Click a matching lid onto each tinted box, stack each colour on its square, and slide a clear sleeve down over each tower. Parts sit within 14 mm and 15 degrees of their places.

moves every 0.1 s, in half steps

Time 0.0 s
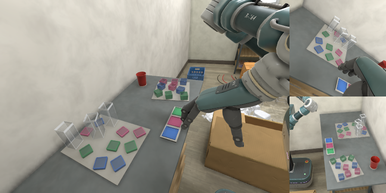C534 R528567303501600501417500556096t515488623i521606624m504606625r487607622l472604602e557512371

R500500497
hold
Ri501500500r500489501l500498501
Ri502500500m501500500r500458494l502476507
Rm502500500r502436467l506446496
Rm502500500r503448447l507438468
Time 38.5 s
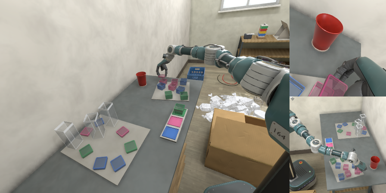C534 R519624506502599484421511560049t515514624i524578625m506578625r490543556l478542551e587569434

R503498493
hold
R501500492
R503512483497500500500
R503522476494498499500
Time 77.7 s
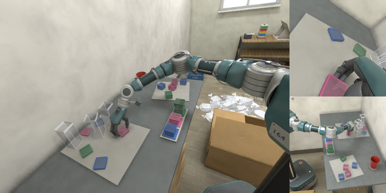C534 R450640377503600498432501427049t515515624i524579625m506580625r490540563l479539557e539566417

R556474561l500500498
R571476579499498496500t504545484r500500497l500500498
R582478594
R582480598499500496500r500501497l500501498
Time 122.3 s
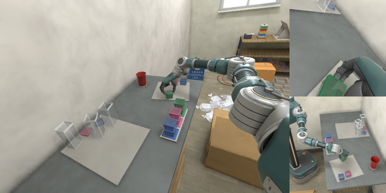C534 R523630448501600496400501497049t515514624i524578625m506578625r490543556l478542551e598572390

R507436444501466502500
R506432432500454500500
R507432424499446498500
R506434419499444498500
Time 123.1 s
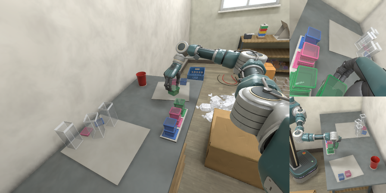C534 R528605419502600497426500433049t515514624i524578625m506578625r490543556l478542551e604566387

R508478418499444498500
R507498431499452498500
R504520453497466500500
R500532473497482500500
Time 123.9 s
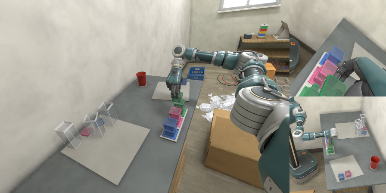C534 R530607405504600497454499411049t515514624i524578625m506578625r490543556l478542551e604567387

R510506500
R520512503502502499500
R520516503
R511514502
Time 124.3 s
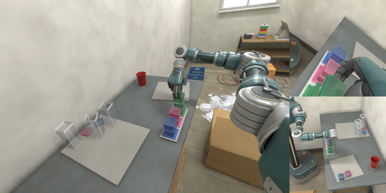C534 R533609406504600497454500411049t515514624i524578625m506578625r490543556l478542551e606567385

R504514499
R502512499
R499508498
hold
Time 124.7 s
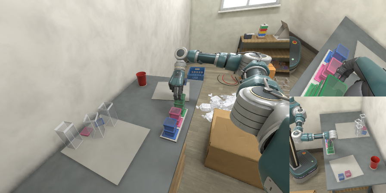C534 R533611406504600498454500411049t515514624i524578625m506578625r490543556l478542551e607568385

hold
Rt502525495i499488498m500488497
Rt499500500i500499500m500499500
Rt500499500i500501500m500501500
Rt500499500i500502500m500501500
R499502498t500499500i500502500m500502500
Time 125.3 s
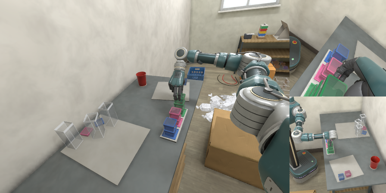C534 R533611406504600498454500411054t514511624i524580625m506580625r490543556l478542551e607568385

Rt500498500i500502500m500502500
Rt500492499i500508500m500509500r500498504l501498503
Rt501491500i500511500m500512500r500499504l500499503
Rt501494500i500508500m500509500r500498507l501498506
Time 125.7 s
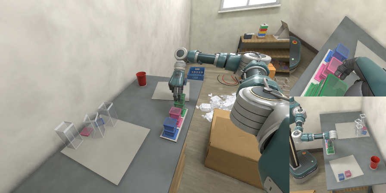C534 R533612406504600498454500411068t514505624i524587625m506588625r490542559l478541553e607568385

Rt500499500i500502500m500502500l500500504
R496488498t500501500r500500504
R492470496500502500500r500500502l500500502
R470460489500506500500r500500502
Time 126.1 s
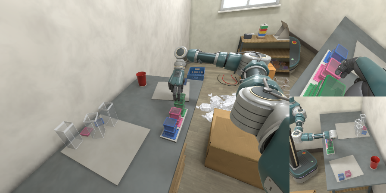C534 R533609406504600497453500412071t515503624i524590625m506590625r490541564l478540557e606567385

R438462483500514500500
R407470476500522500500r500500502l501500501
R384476472500528500500r500499501e439498531
R374480467500530500500
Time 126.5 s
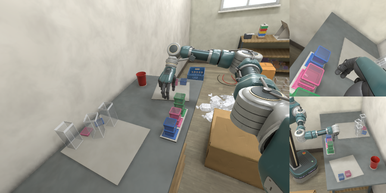C534 R516603402504600497441500419071t515503624i524589625m506590625r490541566l479540559e598566390

R370484465500530500500l500499501
R370488465500532500500
R371490467500532500500
R371492467501532502500e413498523
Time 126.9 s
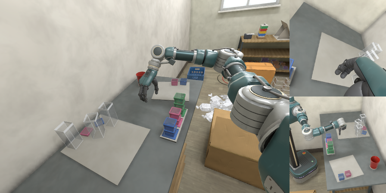C534 R490600395504600496425501434071t515503624i524589625m506590625r490540566l478539559e582563396

R371494467501532502500
R369494468501532502500
R371496467501532502500
R371498467501532502500
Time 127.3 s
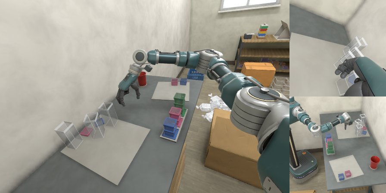C534 R463599388503600496412501452071t515503624i524589625m506590625r490540566l478539559e562562398

R371498467501532502500
R372500469501532502500
R372502469503532500500
R375504469503530500500
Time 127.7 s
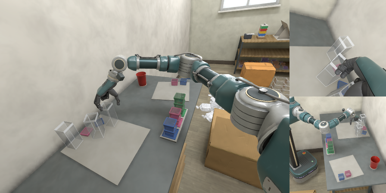C534 R436600381502600496404501472071t515503624i524589625m506590625r490540566l478539559e539563395

R380506470501530502500
R399510476501526502500
R426512482501520502500
R459512490503512500500
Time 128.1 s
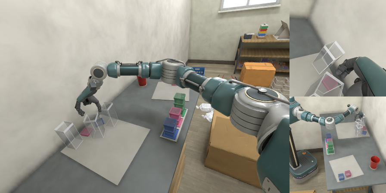C534 R415602376502600496401501490071t515504624i524589625m506590625r490540566l478539559e520564388

R485506496e483492493
Re494490499
hold
hold
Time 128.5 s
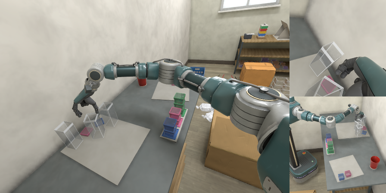C534 R413602375501600497400501492071t515504624i524589625m506590625r490540566l478539559e518563387

R503512500t500498500i500503500m500502500
R503526500
R503536500
R502536499
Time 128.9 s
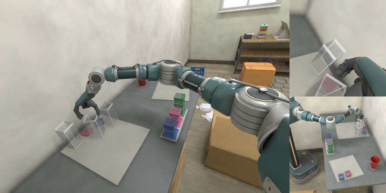C534 R413607376501600497400501492075t515502624i524592625m506592625r490540566l478539559e519564387

R503532498
R503522498
R503510498
hold
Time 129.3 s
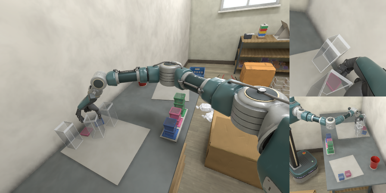C534 R413612376501600497400501492075t515502624i524592625m506592625r490540566l478539559e519566387

hold
hold
hold
R503496498
R505496497
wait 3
Rt500508500i500494500m500495500
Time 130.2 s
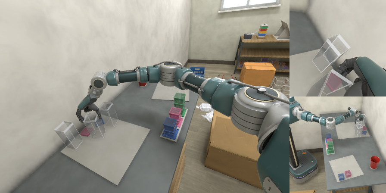C534 R413612376501600497400501492075t515502624i524592625m506592625r490540566l478539559e519566387

hold
Ri500494500m500495500
Rt500506500i500494500m500495500
Rt500505500i500494500m500495500
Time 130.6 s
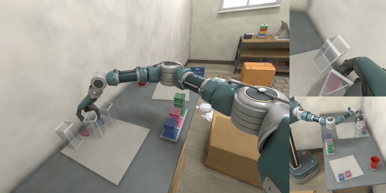C534 R413612376501600497400501492061t515510624i524585625m506586625r490540566l478539559e519566387

Rt500500501i500499500m500495500
Rt500503500i500499500m500499500
Rt501511500i499496500m500497500r500501498l501500499
Rt501518499i499492500m500495500r500500497l501500497
Rt501519498i499491500m500493499
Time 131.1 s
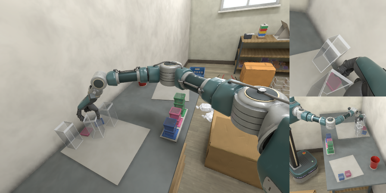C534 R413612376501600497400501492057t515512625i524584625m506584625r490540564l479539558e519566387

R503482498i499489500m500491499r500500497
R503456498r500500497l501501497
R502418499
R503388498t501518498r500500497
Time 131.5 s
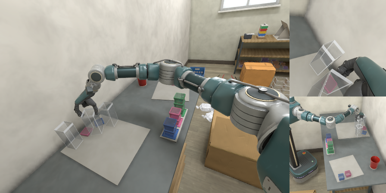C534 R413601376501600497400501492057t515512624i523583626m507584625r490540561l479540555e519564387

R507372500500498500500i500490499r500501497l500500498e485462489
R516374501500496500500e486456490
R539386507499490498500r500501498l500500498
R572406515499482498500
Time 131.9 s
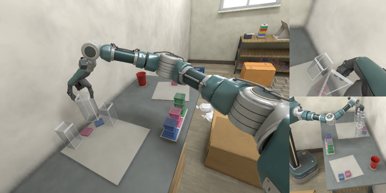C534 R417577377502600497401502487057t515512625i524583626m507584625r490541558l479540552e517556386

R605430523498474497500
R624452529498470497500r500501499l500501499
R633470528497466495500
R636482528498464494500
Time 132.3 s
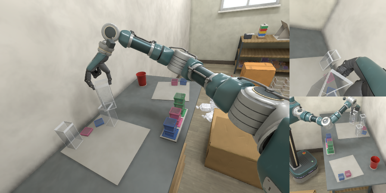C534 R442567383505600496406503466057t515512625i524583626m507584625r490542557l478541551e532557393

R636490528498464494500r499501499l500501499
R636498528498464494500
R639504529498464494500
R639508529498464494500
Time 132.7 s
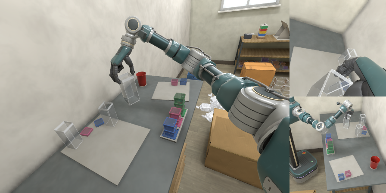C534 R470567390510599496418506444057t515512625i524583626m507584625r490542556l478542551e549561397

R637512530498466494500
R636514528498466494500
R636516528500464493500
R636518528501464494500e573528492
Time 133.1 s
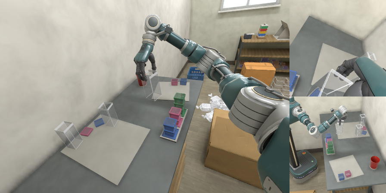C534 R497570397514599499434508425057t515512625i524583626m507584625r490542556l478542551e567564398

R633522528501466494500e583508490
R629524526501466494500
R611522521500472493500
R582516515499478496500e576450475
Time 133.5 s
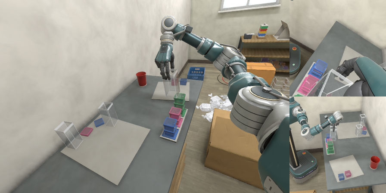C534 R522574402517599501452509413057t515512625i524583626m507584625r490542556l478542551e585563395

R549512510500488497500e544456483
R521506502502494499500
Rt503518497r500501500
hold
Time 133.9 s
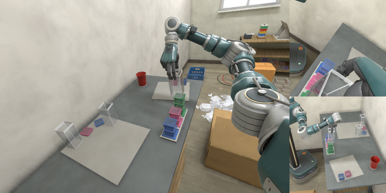C534 R526576404517598502456510411057t515512624i524583626m507584625r490543556l478542551e592558392

hold
hold
hold
R496502498t500518498i499490499
hold
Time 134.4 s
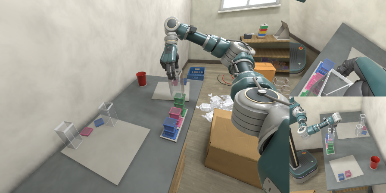C534 R526576404518598502456510411057t516512624i524583625m507584625r490543556l478542551e592558392

hold
hold
R507506503
R515512507e515488494
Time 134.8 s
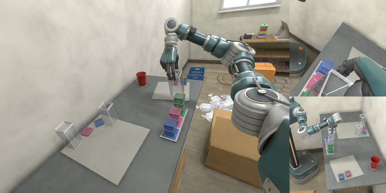C534 R527577404518598502456510411057t515512624i524583625m507583625r490543556l478542551e592558392

R512516506498502501500e517486493
R507514500e513482493
R512510499500500500500e511478492
R520504500e516470488
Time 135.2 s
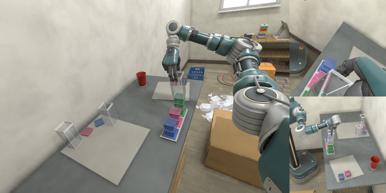C534 R529580405518598501455509411057t515512624i524583625m507583625r490543556l478542551e596554390

R514512500e516470488
R500524497e507472493
R488538497
R480542497
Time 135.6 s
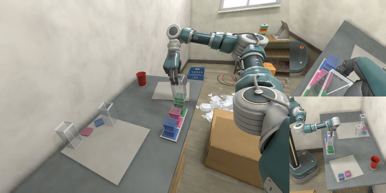C534 R529585405518598501455509411057t515511624i524583625m507583625r490543556l478542551e598549388

R483534497
R493522497
R510510497
R522506499
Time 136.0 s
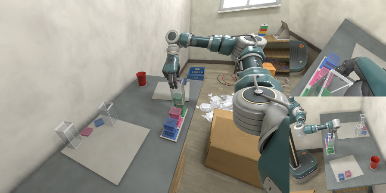C534 R529590405518598501455509411057t515511624i524583625m507583625r490543556l478542551e598550389

R516512498
R503524498
R487538495
R479542495
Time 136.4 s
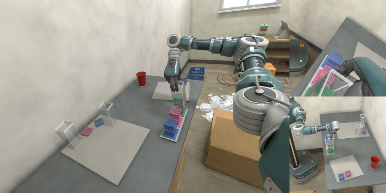C534 R529596405517598501455509411057t515511624i524583625m507583625r490543556l478542551e600551388

R482534496
R493522497
R512510499
R523506501
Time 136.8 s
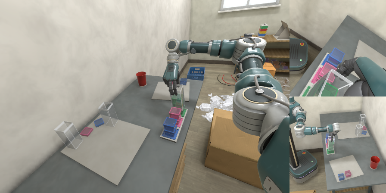C534 R529600405518598501455509411057t515511624i524583625m507583625r490543556l478542551e599552388

R518512502500500503500
R507524500499500506500
R500534500497500507500
R500538500497500507500
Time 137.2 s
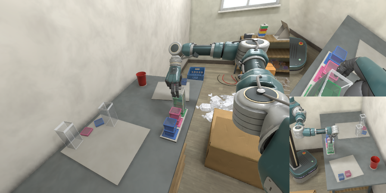C534 R531605406514599500455506411057t515511624i524583625m507583625r490543556l478542551e602554387

R500530500
R499518498
R492508496
R488504494501500502500
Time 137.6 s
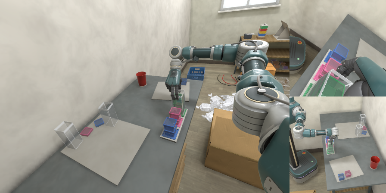C534 R530609405513599500455505411057t515511624i524583625m507583625r490543556l478542551e602555387

R498504497499500506500
R510506500497500510500
R521508502497500512500
R521508502498500511500
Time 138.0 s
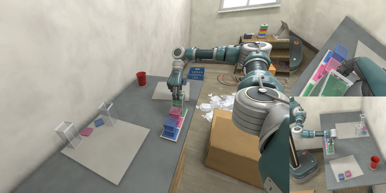C534 R533610406506600498455501411057t515511624i524583625m507583625r490543556l478542551e605557386

R513506501497500507500
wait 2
Rt501514499i499493500m499494499
Rt500505500i500498500m500498500
Rt500499500i500501500m500501500
Rt500499500i500501500
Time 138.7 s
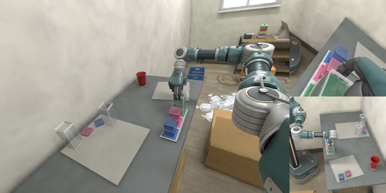C534 R534610406504600497455499411059t515511624i524584625m507585625r490543556l478542551e606558385

Rt500498500i500502500m500502500
Rt500498500i500502500m500502500
Rt500493500i500505500m500506500r500499501l500499501
Rt500492500i500507500m500508500r500500503
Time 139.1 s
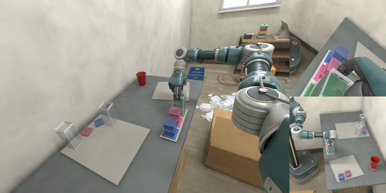C534 R534611406504600497455499411065t515508624i524587625m507588625r490543556l478542551e606558385

Ri500505500m500505500r500499504l500499504
Rr500499503l501497505
R500494497r500498506l501499506
R499472498
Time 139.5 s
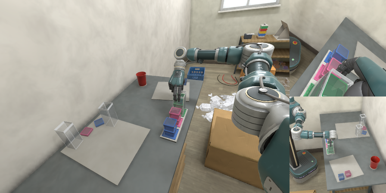C534 R534611406504600497455499411076t515501624i524592625m507593625r490541561l478539556e606558385

R493450497500502500500r500499505l500501503
R471436494500508500500r500500502
R443436489502516499500
R408444482502524499500r500500501
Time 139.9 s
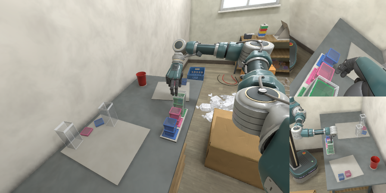C534 R528599405504600497450500414076t515501624i524592625m507593625r490540565l478540559e604555386

R384454479500532500500l501499501
R371466477500536500500
R368474476500538500500
R367482475500538500500
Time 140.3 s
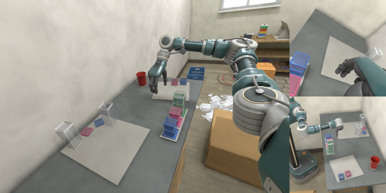C534 R503592401504600497431501428076t515501624i524592625m507593625r490540566l479539560e591553392

R368488476500538500500
R368494476501538502500
R368500476501538502500
R368504476501538502500
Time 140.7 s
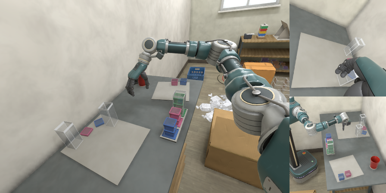C534 R476591396504600496414501449076t515501624i524592625m507593625r490540566l479539560e573554397

R366508478501538502500
R366512478501538502500
R369516478501538502500
R371522477501538502500
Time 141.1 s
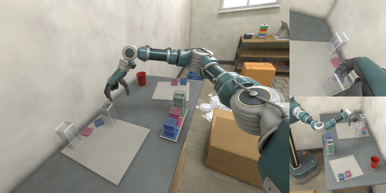C534 R449593391503600495404501473076t515501624i524592625m507593625r490540566l479539560e551561398

R372528479503538500500
R373536477503538500500
R376542478503536500500e383532456
R380552480503536500500
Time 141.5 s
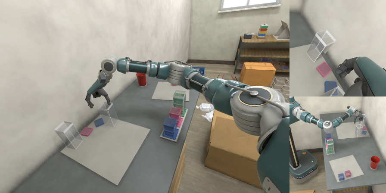C534 R423601386502600495400502499076t515501624i524592625m507593625r490540566l479539560e527570391

R387560483504534502500
R397578483503530500500
R408590485503528500500
R427602488503522500500
